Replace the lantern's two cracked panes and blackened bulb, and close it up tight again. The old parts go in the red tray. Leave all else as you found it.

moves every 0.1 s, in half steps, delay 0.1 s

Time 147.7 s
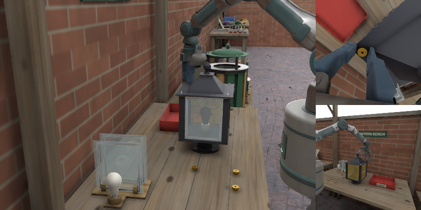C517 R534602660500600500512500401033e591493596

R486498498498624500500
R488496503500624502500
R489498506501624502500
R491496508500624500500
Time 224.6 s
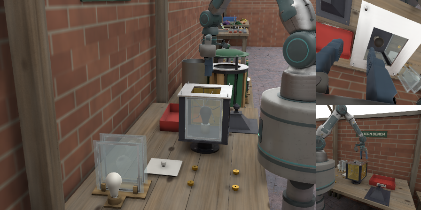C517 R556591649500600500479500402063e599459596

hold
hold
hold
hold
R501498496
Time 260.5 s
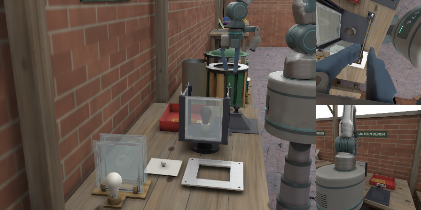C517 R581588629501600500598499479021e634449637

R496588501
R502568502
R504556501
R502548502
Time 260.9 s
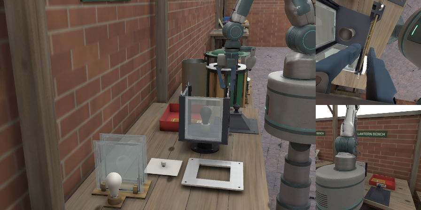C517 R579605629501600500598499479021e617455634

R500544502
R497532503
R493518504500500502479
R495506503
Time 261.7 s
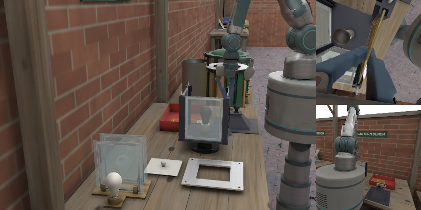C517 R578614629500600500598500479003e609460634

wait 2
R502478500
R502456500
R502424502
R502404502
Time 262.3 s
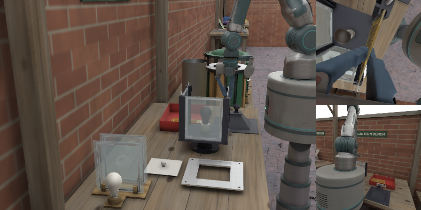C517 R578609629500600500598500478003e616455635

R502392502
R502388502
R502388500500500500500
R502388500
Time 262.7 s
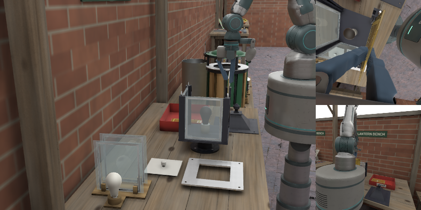C517 R578588629500600500598500479003e638448637

R502386502
R502386502
R502388502
R502392502
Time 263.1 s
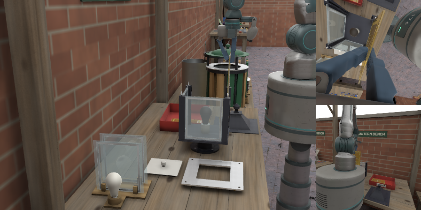C517 R578566629500600500598500478003e656445640

R501406506500502498500
R500426518497506497500
R496452546497514495500
R492470576498522490500
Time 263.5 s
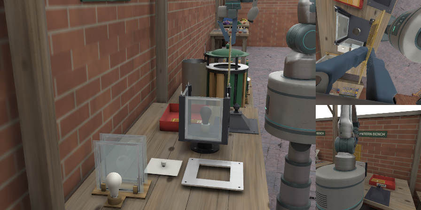C517 R578549631502600499597498476003e662445640

R489486603496532485500
R483492617493542479500
R479498624489548478500
R475502623488550479500
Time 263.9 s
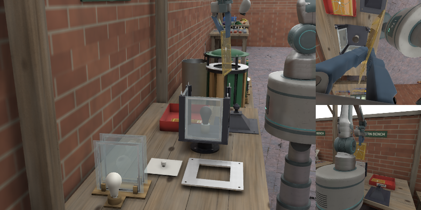C517 R574546652513599492587485454003e650446643

R475508622488550479500
R471512620487548482500
R466518617486548483500
R462524614483546486500
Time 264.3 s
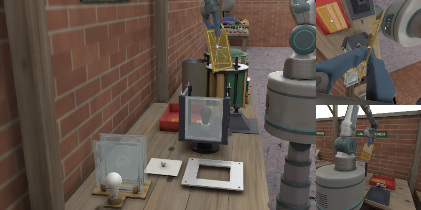C517 R568548676520595476564469430003e632450656

R460534609483544489500
R457542604482542490500
R455554597483540493500
R452564590483540494500
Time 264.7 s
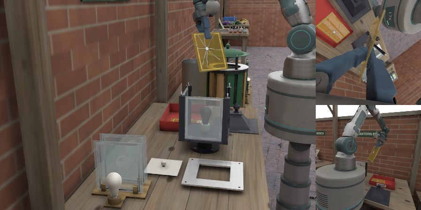C517 R559555698519589458537454419003e616462676

R452576580483540495500
R452586570482538496500
R455598557484536498500
R457604545484534499500
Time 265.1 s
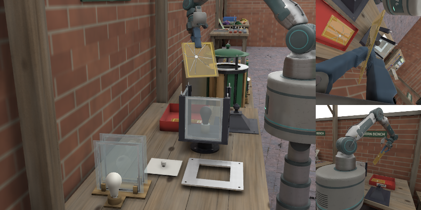C517 R549571714509582443513443419003e606480694

R462610534484534500500
R466616526484532501500
R472620516486530502500
R477622511488526503500
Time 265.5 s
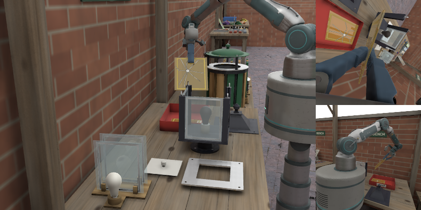C517 R541594722495575434495433426003e601499707

R484614504492520503500
R490604499496512501500
R495576497498506500500
R497550496
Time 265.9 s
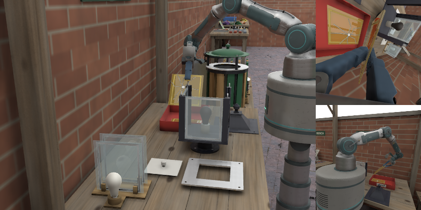C517 R538617723487571431487429430003e598513713

R502522498
hold
R502498498
hold
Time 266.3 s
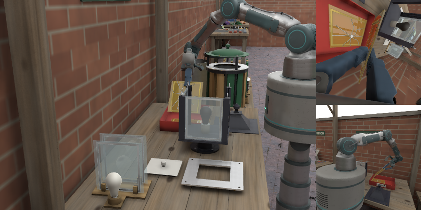C517 R538622723486571431487429431003e597515713

hold
hold
R498512490500502500500
R497528484
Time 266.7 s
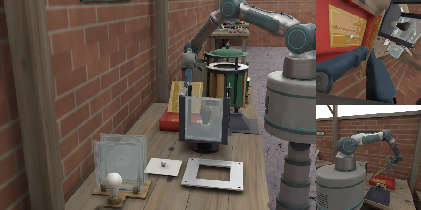C517 R538622723486571431487429431003e597516713

R495546477
R493554477
R493558475
R495554477
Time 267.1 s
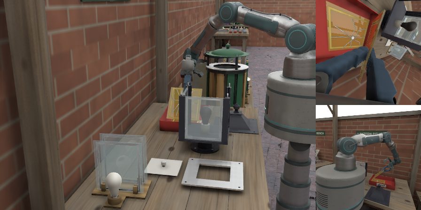C517 R536634719486571431486429431003e594523713

R498544482
R499534486
R500524490
R500518490500502500510
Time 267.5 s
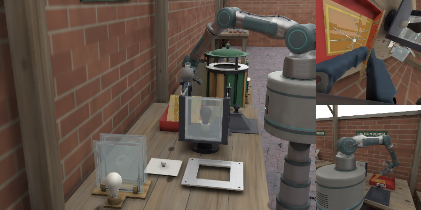C517 R536642716486571431486429431003e592528713

R501508494500502500509
R501500496500500500500
hold
R502498498500500500515
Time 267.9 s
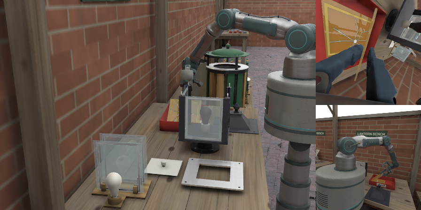C517 R536644716485571431486429431015e592529713

hold
hold
hold
R502496498500500502525
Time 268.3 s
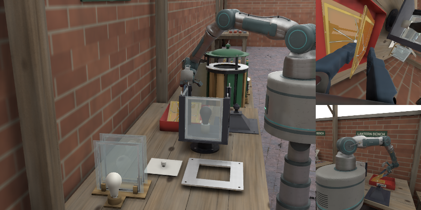C517 R536644716485571431485429431030e592529713

hold
hold
hold
R502498498
R503510505
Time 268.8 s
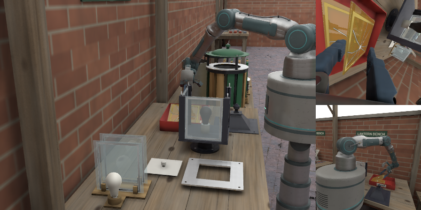C517 R536644716485571431486429431056e592529713

R505526511
R507536515
R505538513
R504540509
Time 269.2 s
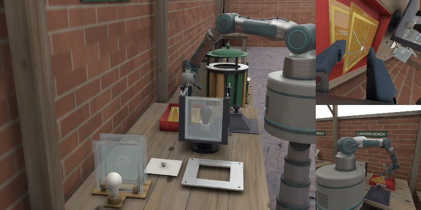C517 R536650719485570431486429431056e593537715

R504540507
R504538507
R503536505
R503530503
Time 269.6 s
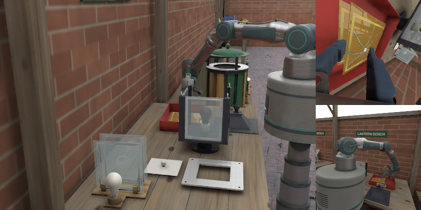C517 R537659721485570431486429431056e593546716

R503520503
R502510502
R502502500
hold
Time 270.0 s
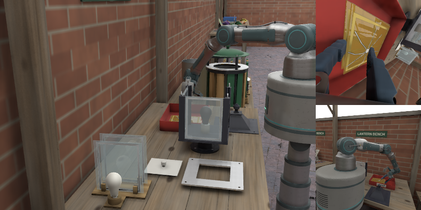C517 R537662722485570431486429431056e594550717

hold
hold
R504496507
R506496517
R508496529
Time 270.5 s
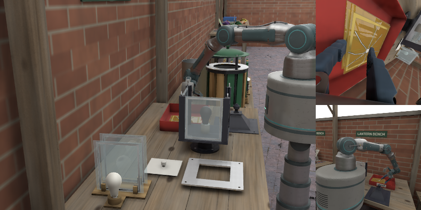C517 R537662723485571431486429431055e594551717

R509498531
R507498521
hold
hold
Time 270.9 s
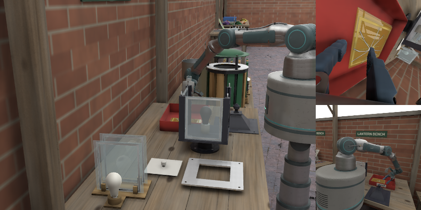C517 R538662728485571431486429431055e596554718

hold
R502476498
R502452498502500500511
R501416496502506500500
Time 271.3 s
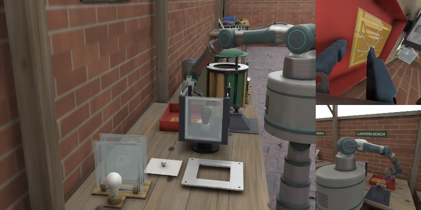C517 R538661728485570431486429431055e596553718

R502396491504514499500
R499382488509532496500
R501382479513550494500
R501382466516568490500
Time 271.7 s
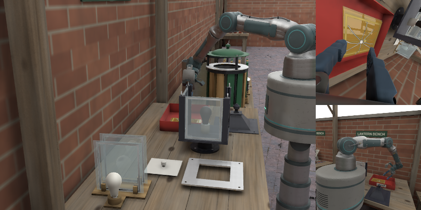C517 R538643727478573435478432430055e597528717

R503384453518580485500
R503390437517584482500
R505398425516586479500
R509416423511580478500
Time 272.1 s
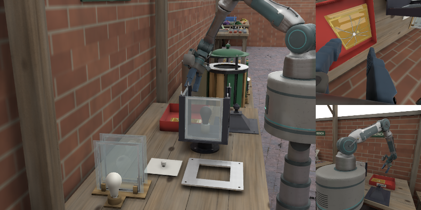C517 R538617717456584467433445449066e606481696

R509430425508572479500
R509444432504564482500
R506456441502550486500
R505468450500540488500
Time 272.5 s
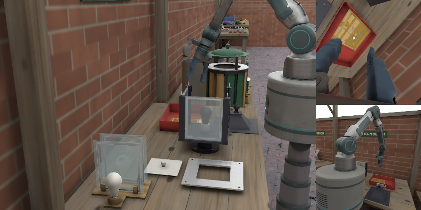C517 R540604703459591494410459487066e611465675

R504476458499534490500
R504476458498534490500
R505476458498534490500
R507476453497536490500
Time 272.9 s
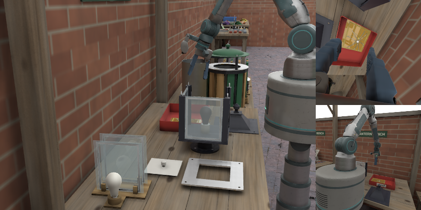C517 R540599694466594503407466509066e613461665

R508478451497538490500
R508480449496538489500
R509480448495540489500
R509478446494544489500
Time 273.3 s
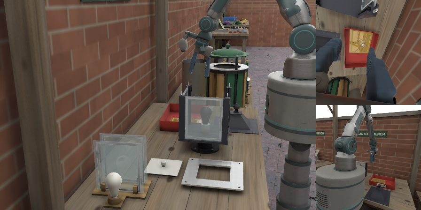C517 R542595684474596509410473533066e614458657

R513476423490558487500
R518476399486574482500
R524484379481586482500
R528494371477588483500
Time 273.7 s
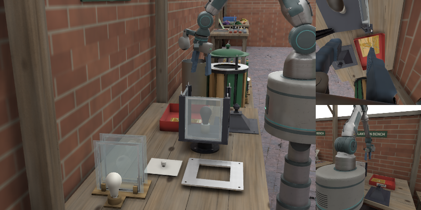C517 R544591668489599511430484570066e615456648

R532510378479576488500
R532526393482556491500
R527536424488534497500
R516538459492516499500
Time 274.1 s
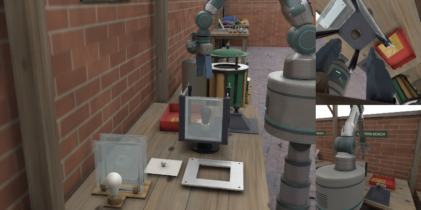C517 R550594645500600502470498595066e612457642

R509526484
hold
hold
R504496501500500500500
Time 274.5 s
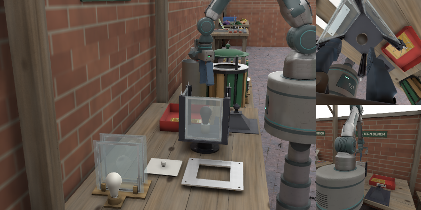C517 R551598641500600500474500596066e610458641

hold
hold
hold
R502498501
R501498502
